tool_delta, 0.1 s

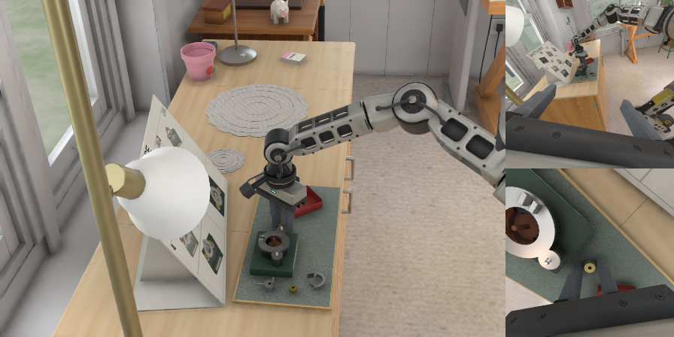R 13 988 1163, 0 100 -1, -71 1 71, 26. L 83 762 509, -1 27 96, 89 44 -11, 110. Base. Camera 1015, -3 58 81, 100 5 0

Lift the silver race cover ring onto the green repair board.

R500500488499500501500 B500500500
